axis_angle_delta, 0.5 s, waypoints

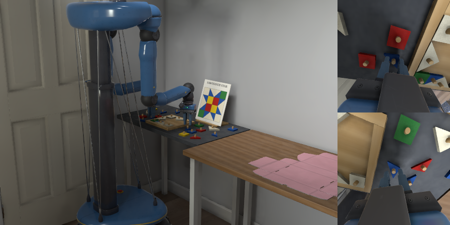R 389 -203 46, 0 0 -100, 50 -87 0, 26. L 362 140 30, 0 0 -100, 0 -100 0, 26. Base. Camera -1365 -2098 810, 62 74 -26, 77 -64 0

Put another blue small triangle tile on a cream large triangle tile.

left position: 0.0 0.0 -0.5; rotation: -0.30 -0.95 0.03 0.1; gripper: 0.0
base: 0.0 0.0 0.0
